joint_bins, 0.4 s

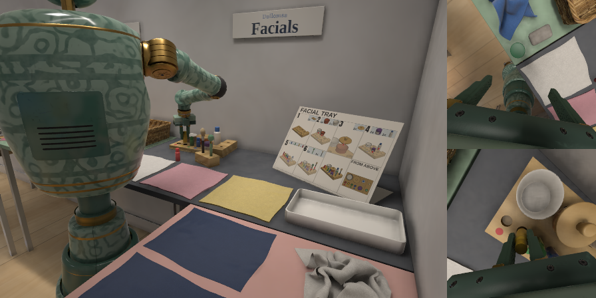R joints 64 52 -75 79 94 -84 45, 526 -369 66, 12 0 -99, 11 -99 2, 22. L joints 96 25 -94 122 121 -104 130, 344 59 227, 0 0 -100, 0 -100 0, 110. Torso joints 375. Base. Camera -855 -193 448, 91 -26 -31, -27 -96 1

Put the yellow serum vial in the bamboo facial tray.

125 125 128 123 125 133 124 36 128 128 128 128 128 128 128 255 128 128 128 128
